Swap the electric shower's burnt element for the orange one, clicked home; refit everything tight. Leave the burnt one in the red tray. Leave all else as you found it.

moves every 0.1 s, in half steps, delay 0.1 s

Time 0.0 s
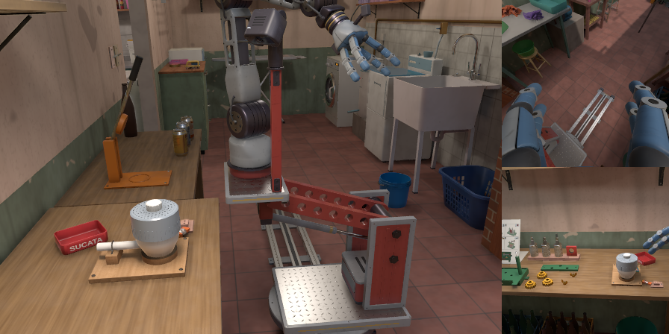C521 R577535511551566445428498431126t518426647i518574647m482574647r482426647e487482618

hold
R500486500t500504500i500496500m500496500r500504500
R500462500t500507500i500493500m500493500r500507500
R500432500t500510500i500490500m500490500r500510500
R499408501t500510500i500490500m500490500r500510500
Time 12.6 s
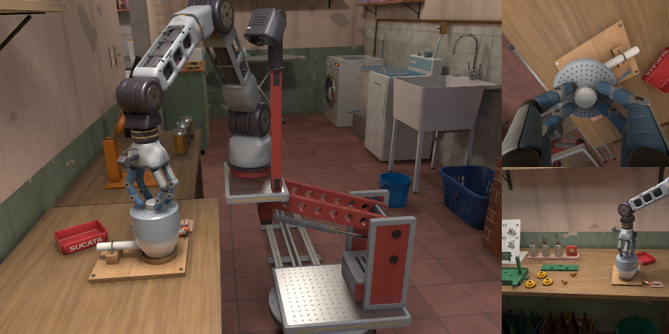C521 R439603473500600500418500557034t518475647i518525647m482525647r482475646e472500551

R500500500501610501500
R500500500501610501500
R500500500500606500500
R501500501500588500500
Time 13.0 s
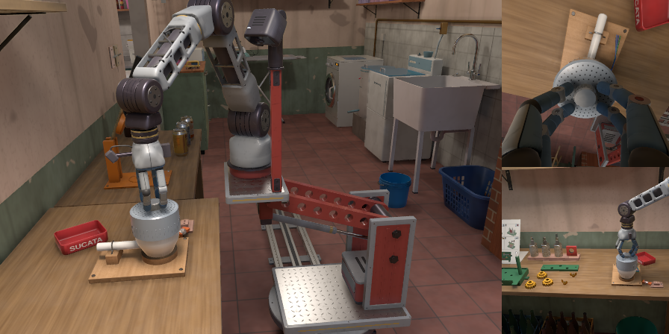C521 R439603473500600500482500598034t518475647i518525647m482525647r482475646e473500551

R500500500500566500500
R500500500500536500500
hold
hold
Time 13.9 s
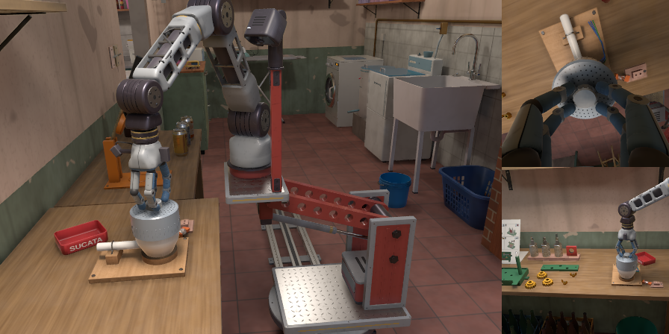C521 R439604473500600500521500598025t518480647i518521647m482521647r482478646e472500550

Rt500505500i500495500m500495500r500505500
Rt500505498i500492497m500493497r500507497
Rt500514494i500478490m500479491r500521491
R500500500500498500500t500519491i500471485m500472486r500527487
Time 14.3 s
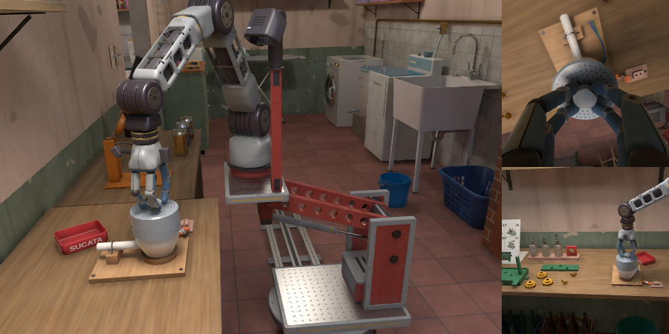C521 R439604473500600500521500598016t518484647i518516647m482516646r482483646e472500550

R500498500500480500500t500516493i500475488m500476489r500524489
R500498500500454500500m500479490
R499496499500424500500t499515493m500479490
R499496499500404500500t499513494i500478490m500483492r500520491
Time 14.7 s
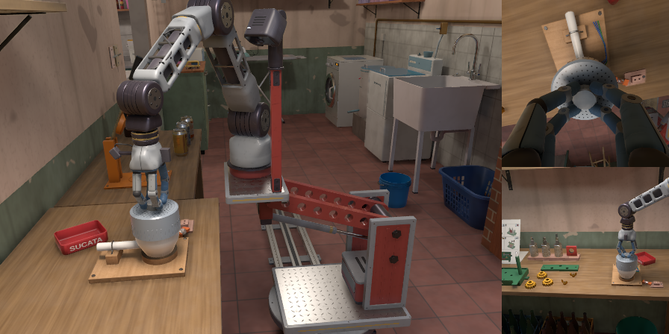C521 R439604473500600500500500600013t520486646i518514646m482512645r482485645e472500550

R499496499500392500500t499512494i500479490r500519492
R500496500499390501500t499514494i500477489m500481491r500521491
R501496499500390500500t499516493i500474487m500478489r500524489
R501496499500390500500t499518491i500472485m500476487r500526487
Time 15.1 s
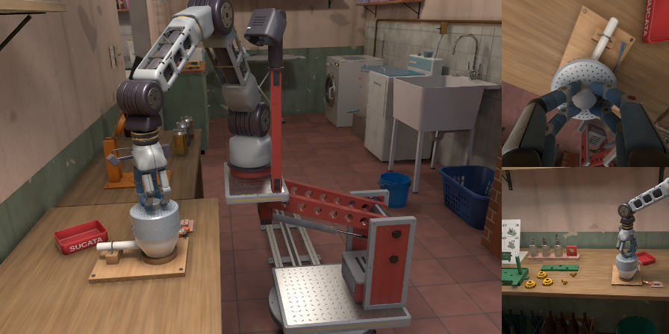C521 R439604473500600500431500572013t520486646i518514646m482512645r482486645e473500550

R501496499500388500500t498515493i500474487m500479490r500523489
R501496499499390499500t498516492i500473486m500477488r500524488
R501496499499390499500i501474487
R501496499500390500500t499515493m501478489r501523489
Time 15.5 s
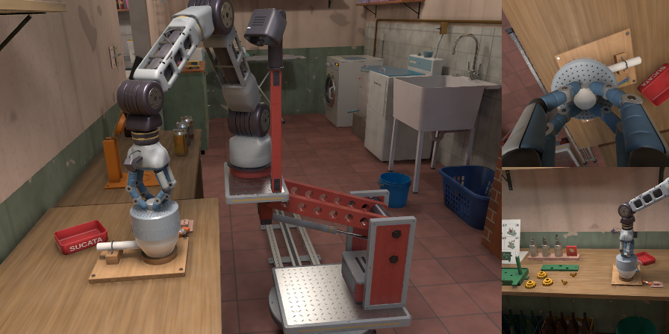C521 R439604473500600500400500503012t519486645i518514646m482512645r482486645e472500550

R501496499500388500500i501474487m501478489r501523489
R503496500500388500500
R503496500500390500500
R503494500500390500500
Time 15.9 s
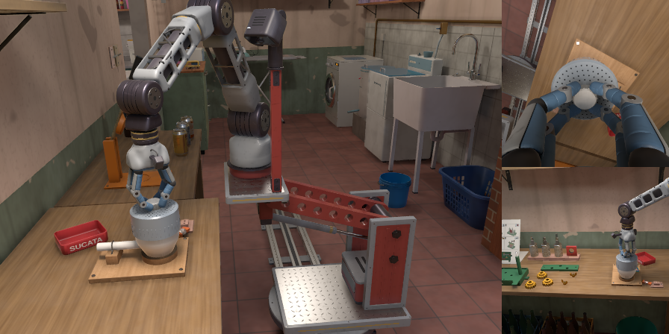C521 R439604473500600500428500431012t520486645i518514646m482512645r482486645e473500550

R503494500501390499500i501475487m501479489r501522489
R501494501501390499500
R501494501500390500500
R501494501500390500500
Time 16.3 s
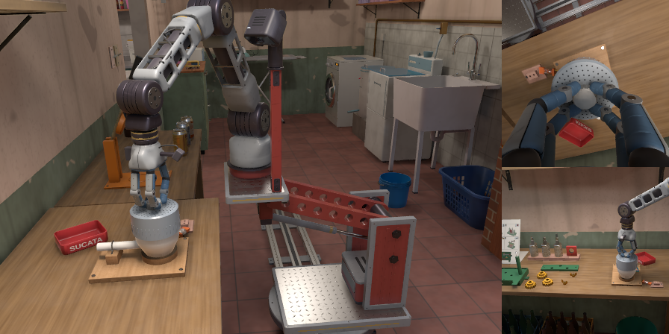C521 R439604473500600500498500400012t520486645i518514646m482512645r482486645e473500550

R501494501500388500500t498515493i501474487m501479490r501522489
R501494501500388500500
R501494501500390500500i501474487m501479490r501522489
R501494501500390500500i501474487m501479490r501522489
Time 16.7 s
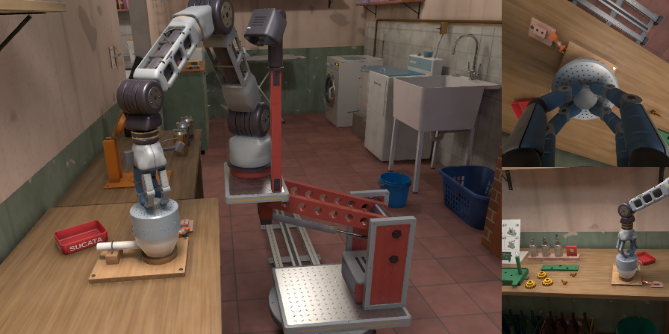C521 R439604473500600500569500428012t519486645i518514646m482512645r482486645e473500551

R501494501500390500500i501474487m501479490r501522489
R500494503500390500500i501474487m501479490r501522489
R499494501501390501500i501475487m501479490r501522489
R499494501501390501500i502475487m502479490r502522489
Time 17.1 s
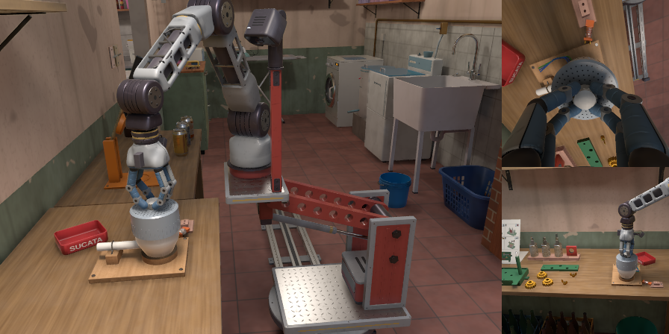C521 R439604473500600499600500498012t519486645i518514646m482513645r482486645e473500551

R499494501500388500500i502475487m502479490r502522489
R499494501500392500500i502475487m502479490r502522489
R499494501500412500500i502475487m502479490r502522489
R500494500500436500500i502475487m502479490r502522489
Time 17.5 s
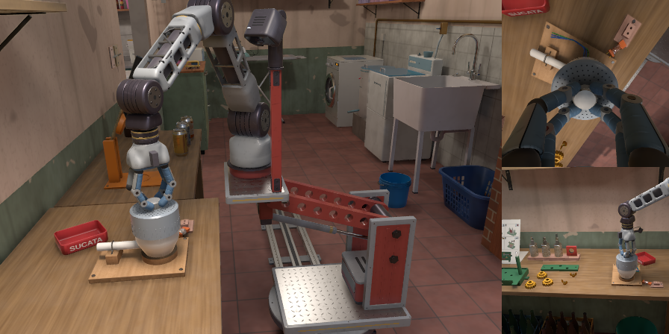C521 R439603473500600500574500568012t519486645i518514646m482513645r482486645e473500551

R500494500500464500500i502475487m502479490r502522489
Ri502475487m502479490r502522489
Ri502475487m502479490r502522489
Ri502475487m502479490r502522489
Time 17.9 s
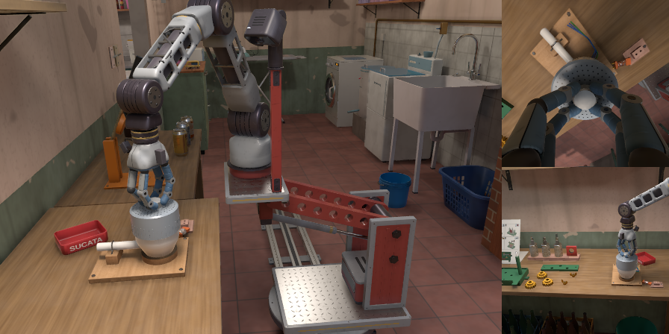C521 R439603473500600500557500582012t519486645i518514646m482513645r482486645e473500551

Rt499511495i502480491m502484493r502517493
R500492500t499504499i501493498m501494498r501506498
Rt500499500i500501500m500501500r500499500
R500492500
Rt500500499i500500499
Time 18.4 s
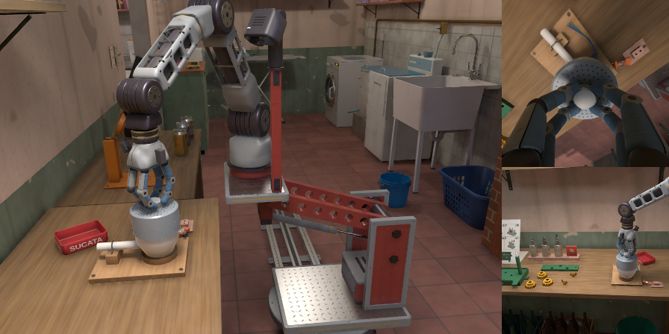C521 R439603473500600500557500582017t520484646i518517647m482515646r482484646e473500551

Rt500500499i500499499m500500499r500500499
R499498501500502500500t500498499i500501499m500502499r500498499
R499498501500522500500t499493500i500506500m500508500r500493500
R500500500500546500500t499491501i500508500m500510501r500490501
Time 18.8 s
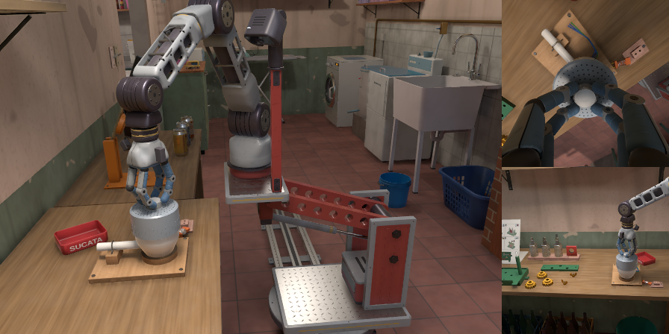C521 R439602473500600500562500579022t520481645i518519646m482518645r482481645e473499551

R500502500500574500500t499494501m500509501r500493501
R500502500500596500500i500503501m500504501r500497501
R500500500500608500500i500501500
R500500500500610500500
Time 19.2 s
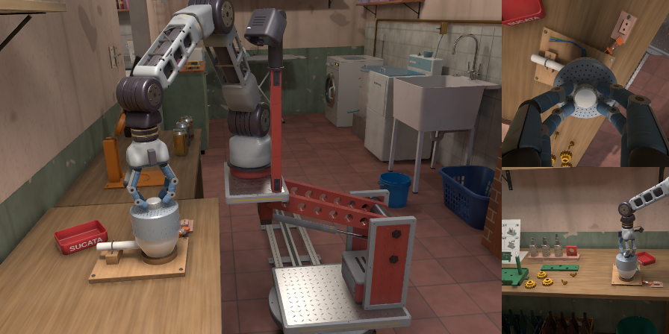C521 R439602473500600500596500528034t519475646i518525647m482526647r482475647e473499551

R500500500500610500500
R500500500501610499500
R500500500501610499500
R500500500500610500500
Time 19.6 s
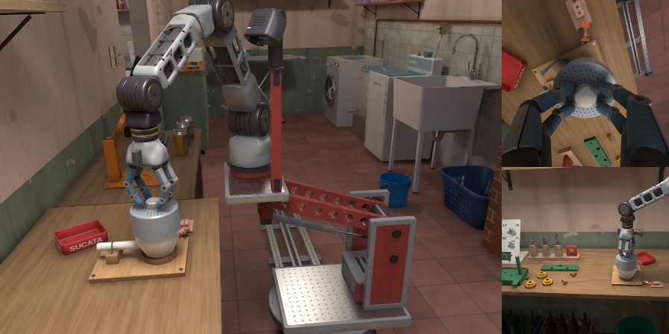C521 R439602473500600500588500452034t519475646i518525646m482525647r482475647e473500551

R501500501500610500500
R501500501500610500500
R500500500500610500500
R500500500500610500500
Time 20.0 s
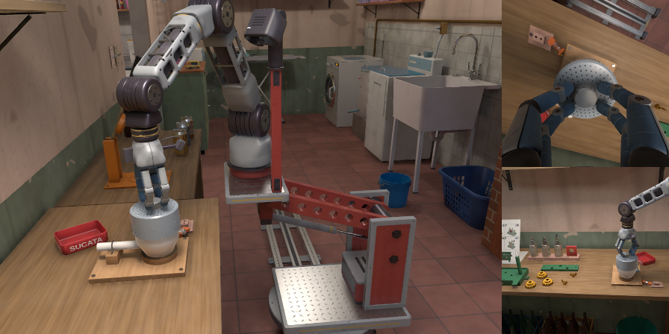C521 R439602473500600500528500404034t519475646i518525646m482525647r482475647e473500551

R500500500500610500500
R500500500500612500500
R500500500500612500500
R500500500500610500500
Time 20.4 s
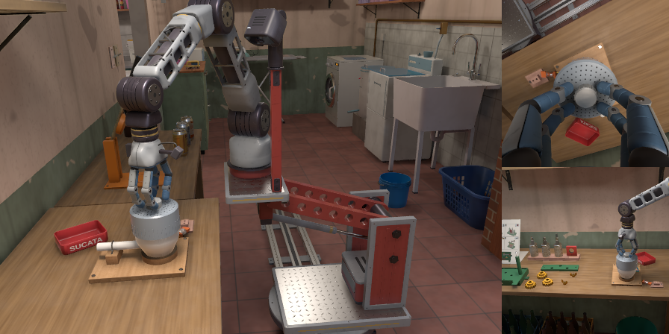C521 R439602473500600500451500413034t519475646i518525646m482525647r482475647e473500551

R500500500500610500500
R500500500500610500500
R500500500500610500500
R500500500500610500500
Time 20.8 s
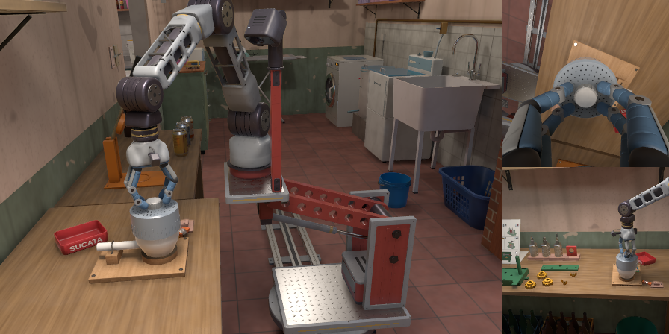C521 R439602473500600500404500473034t519475646i518525646m482525647r482475647e473500551

R500500500500610500500
R500500500500610500500
R500500500500610500500
R500500500500610500500
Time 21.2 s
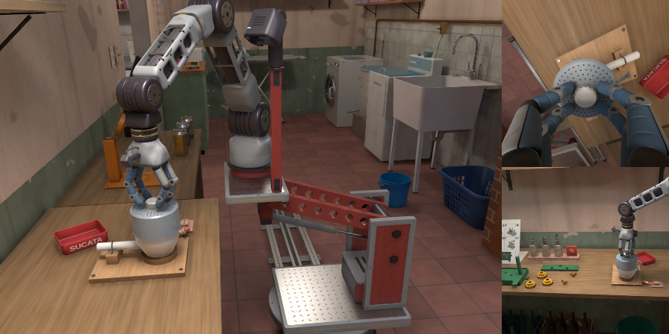C521 R439602473500600500413500549034t519475646i518525646m482525647r482475647e473500551

R500500500500610500500
R500500500500610500500
R500500500501610501500
R500500500501608501500
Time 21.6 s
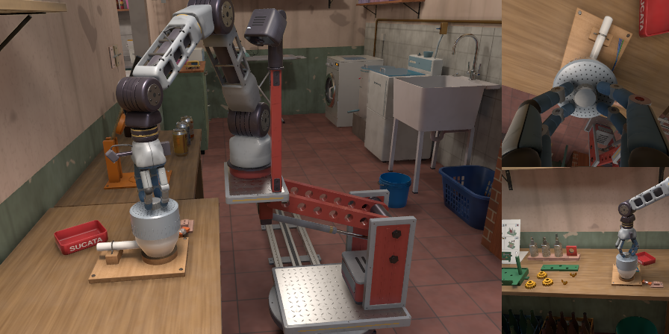C521 R439602473500600500473500596034t519475646i518525646m482525647r482475647e473500551

R500500500500590500500
R500500500500564500500
R500500500500534500500
hold
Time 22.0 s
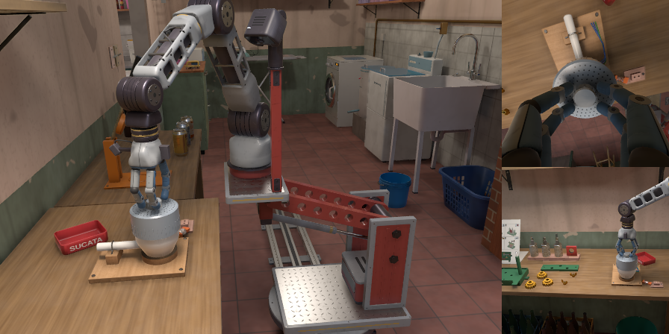C521 R439602473500600500521500598034t519475646i518525646m482525647r482475647e473500551

R500500500500502500500
hold
hold
R500504500t500501500i500499500m500498500r500502500
R500506500t500505500i500495500m500494500r500505500
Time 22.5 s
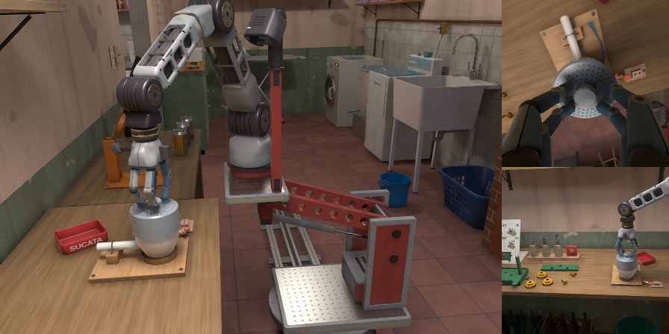C521 R439602473500600500522500598034t519475646i518525646m482525647r482475647e473500551

R500506500t500508500i500492500m500491500r500508500
Ri500490500m500494500r500505500
Rt500504500i500496500m500494500r500505500
Ri500496500m500496500r500505500
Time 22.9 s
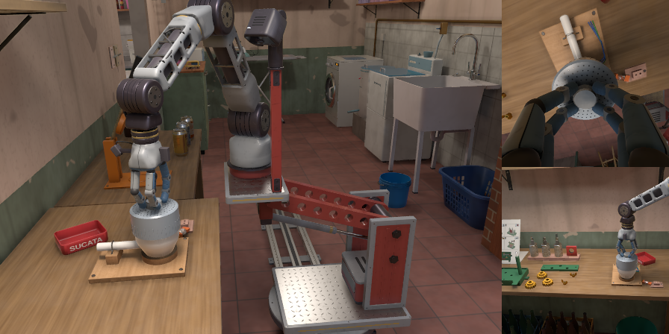C521 R439603473500600500522500598019t519482647i518517647m482518647r482482647e473500551

Rt500508497i500488495m500487495r500513495
R500500500500496500500t500516493i500476489m500476489r500523489
R500500500500478500500t500519491i500473486m500473486r500527486
R500498500500456500500t499516492i500476488m500477488r500523488
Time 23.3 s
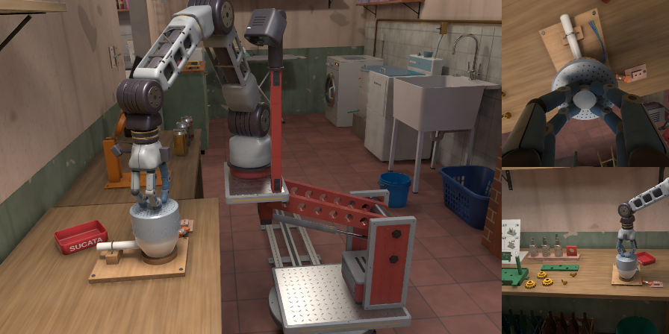C521 R439603473500600500516500599013t519486645i518514645m482513646r482486645e473500550

R500496500500426500500t499514493i500478489m500479489r500521490
R500496500500404500500t499514494i500478490m500480490
R500496500500392500500r500520491
R500496500499390499500
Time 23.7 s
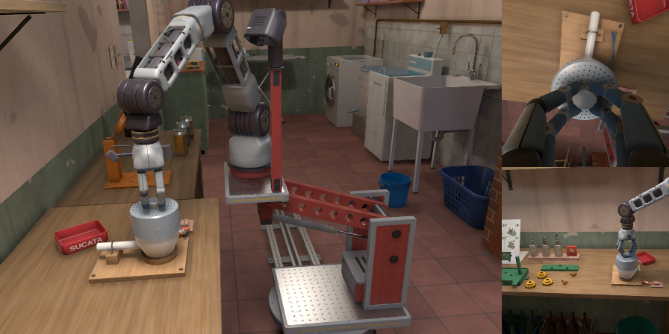C521 R439603473500600500465500593012t520486645i518514645m482513645r482486645e473500550

R500496500499388499500
R500496500500388500500t499513494i500479490m500481491
R501496499500390500500r500519491
R501496499500390500500m500482491
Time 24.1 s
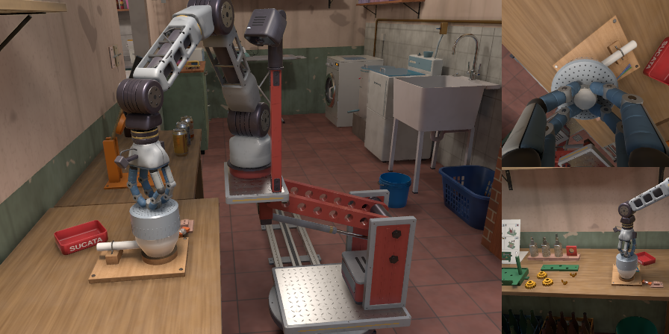C521 R439603473500600500405500531012t520486645i518515645m482513645r482486645e473500551

R501496499500390500500i500478489m500480490r500520491
R501496499500388500500t498516493i500475488m500477489r500523489
R501496499500388500500t498518491i500472485m500475486r500526486
R500498500500390500500t498519490i501471484m501473485r501528485
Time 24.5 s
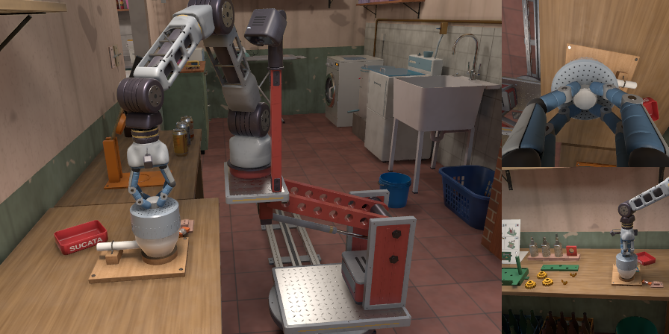C521 R439603473500600500411500454012t519486645i518514645m482512645r482486645e473500551

R500500500501390499500r501527486
R499500501501390499500t499519491r501527486
R500500500500390500500i501471484m501473485r501528486
R501498501500390500500
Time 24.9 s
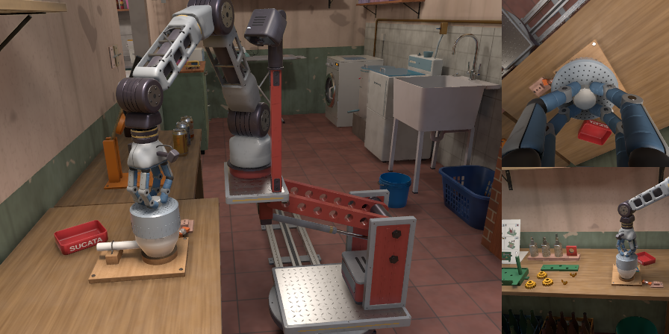C521 R439603473500600500469500405012t520487645i518514645m482512645r482486645e473500551

R500500500500390500500
R500500500500390500500
R500500500500390500500
R500498500500388500500
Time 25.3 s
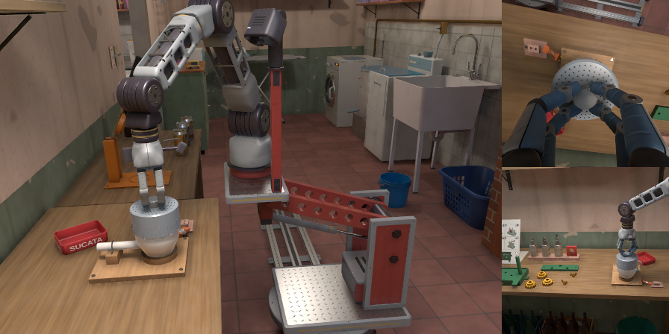C521 R439603473500600500545500411012t520487645i518514645m482512645r482486645e473500551

R500498500500388500500t498518491i501471485m501474486r501527486
R500498500500390500500
R500500500500390500500
R500500500500390500500
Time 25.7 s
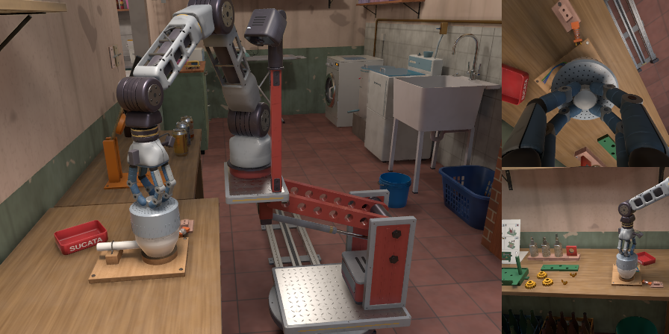C521 R439602473500600500595500470012t519487645i518514645m482512645r482486645e473500551

R500498500500390500500
R500498500500390500500
R500498500501390501500
R500500500501394501500i501471484m501474485r501527486
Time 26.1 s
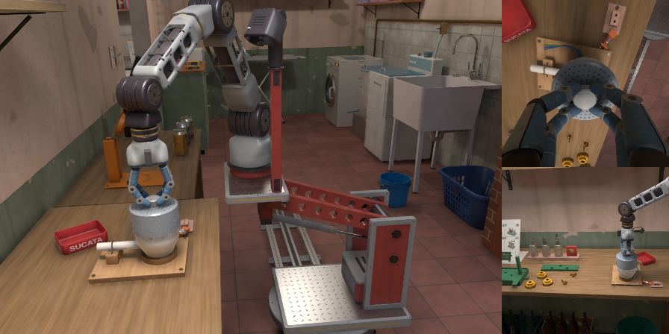C521 R439602473500600500593500537012t519487645i518514645m482512645r482486645e473500551

R500500500500412500500i501471484m501474485r501527486
R500500500500434500500i501471484m501474485r501527486
R501498501500464500500i501471484m501474485r501527486
Ri501471484m501473485r501527486
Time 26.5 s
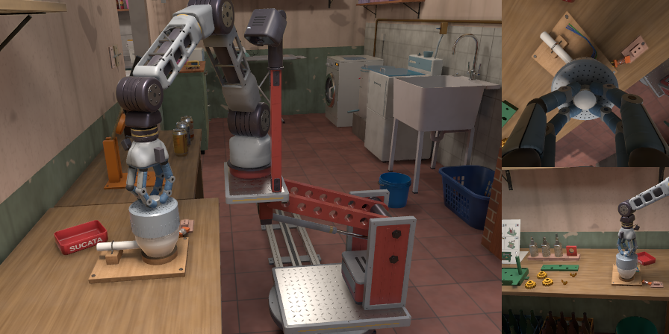C521 R439602473500600500557500582012t519486645i518514645m482512645r482486645e473500551

R500500500t498513494i501479490m501481491r501519491
R500500500500500500500t498512495i502480491m502482492r502518492
R500500500i502479491m502482492r502518492
R500496500i502479490m502482491r502519492
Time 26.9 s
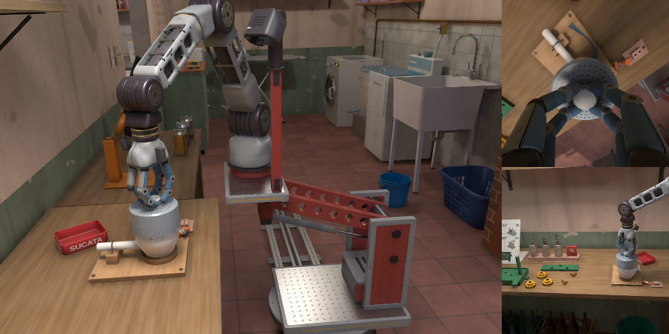C521 R439602473500600500556500583012t519486645i518514645m482513645r482486645e473500551

R500478500i502479490m502482491r502518492
R499454499i502480491m502482492r502518492
R499434493500502500500i502480491m502483492r502518492
R497430479500504500500i502480491m502483492r502518492
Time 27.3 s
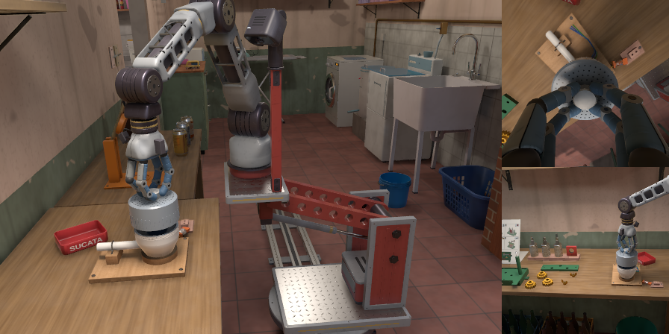C521 R439594473500600500557500582013t519486645i518514645m482513645r482486645e474498553

R494442440500508500500t499514494i502479490m502482491r502519491
R489468402500514500500t499516493i502476488m502479490r502522490
R487504382500516500500t498518492i502474486m502476488r502524488
R486530383500516500500t498518491i502472485m502475487r502526487
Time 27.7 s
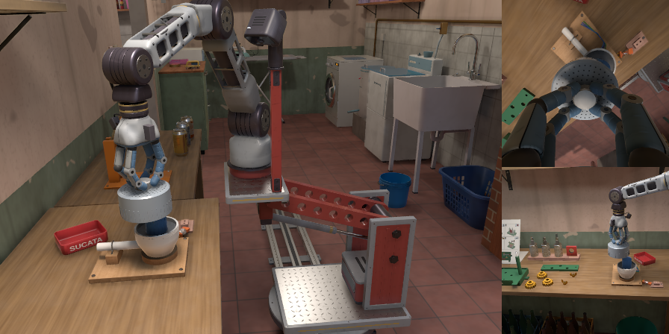C521 R437586455500600500563500577012t519486645i518514645m482513645r482486645e471507541

R487560396500516500500i502473485m502475487r502525487
R490584412500516500500i502473486m502476488r502525488
R492604434497516500500t498517492i502473486m502476488r502524488
R494614454497516500500i502473486m502476488r502525488
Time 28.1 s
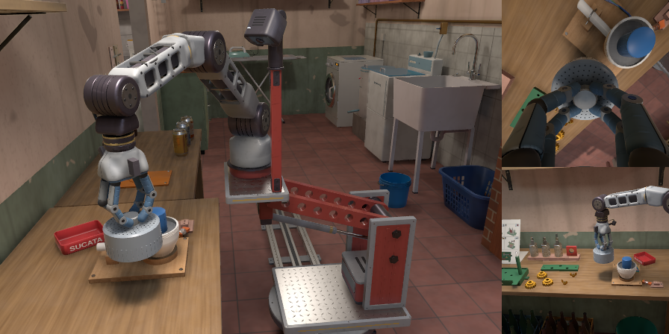C521 R435602437500600501572499570012t519486645i518514645m482513645r482486645e467527524

R496608474499516501500i502473486m502476488r502525488
R499596484500514500500i502473486m502476488r502524488
R500574494t498515493i502476488m502479490r502522490
R499554499500504500500t498513494i502478490m502481491r502519491
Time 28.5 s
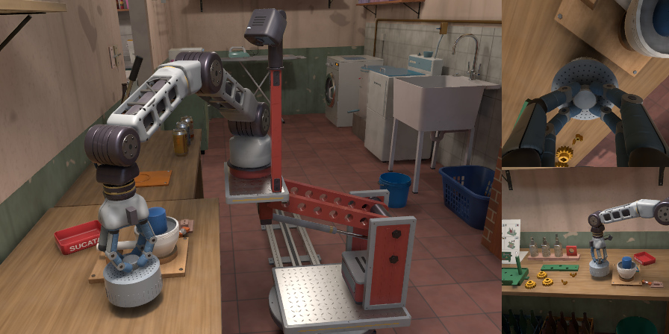C521 R434622433500600501578499563012t519486645i518514645m482513645r482486645e465536518

R500532500t498511495i502482492m502485493r502516493
R500520500499502501500i502481492m502484493r502516493
Rt498512495i502481491m502484493r502517493
Rt499515493i502477489m502480490r502520491
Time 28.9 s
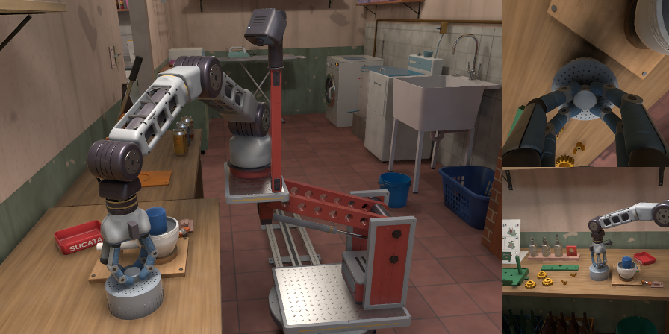C521 R434626433500600500579501561013t519486645i518514645m482513645r482486645e465537518

Rt499517492i502474487m502476488r502524489
Rt498519490i502471484m502474486r502527486
Rt499500499i501492496m501494497r501506497
Rt500475502i500513502m500509499r500491499
Rt500469504i500519504m500508498r500492498
Rt500468502i500520504m500508498r500492498
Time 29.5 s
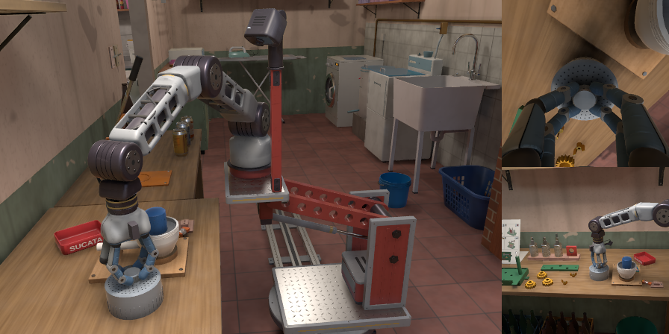C521 R434627433500600500579500561028t519475646i518518646m482515644r482483644e465537518

Rt500468498i500520502m500510500r500490498
Rt501468494i500520502m500506502r500494501
Rt500485496i500520501m500503502r500497502
Rt500502500i500520500r500501502
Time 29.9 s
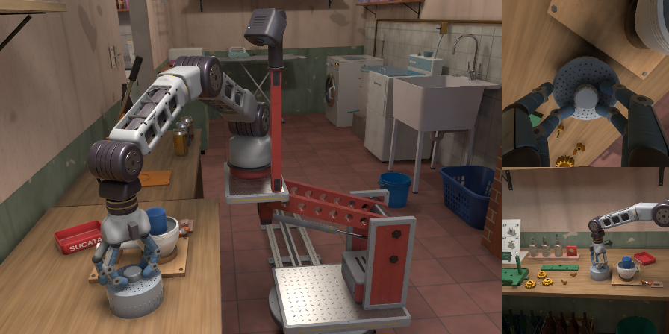C521 R434626433499600500579500562077t519439646i518532647m482524644r482474643e465537517

Rt500512502i500520499
Rt500510502i500520498m500498500
Ri500520497m500497500
Ri500520496
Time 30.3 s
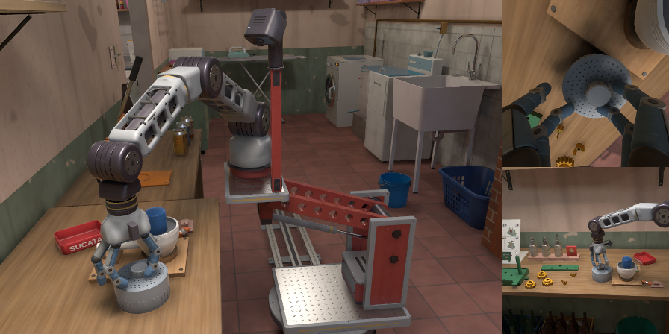C521 R434627433500600500579500562094t519444646i518554647m482525645r482474645e465538517

Ri500518495
R500500500i500501499m500499501
R501480499i500490502m500501502
R503460497i500487503m500503502
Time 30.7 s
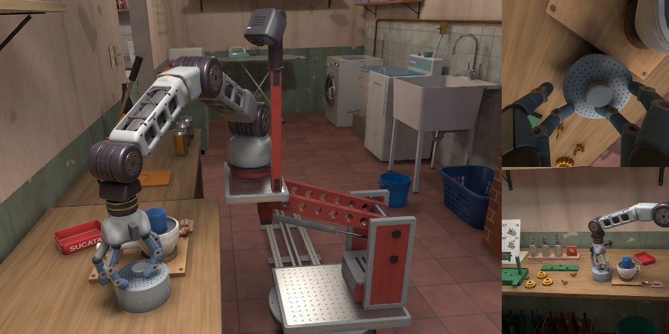C521 R434627433500600500579500562108t519445646i518569643m482522645r482475645e465537518

R501464499r500501501
Rt499499501m500501500
R500498500t499498501i500498501
Rr500500501
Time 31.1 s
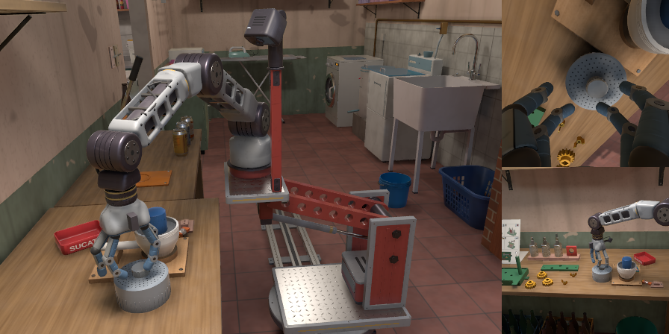C521 R435621432500600500579500562099t519443647i518558646m482524647r482475646e465536518

Rr500500501
hold
R499502499
hold
Re499496499
Re500490497
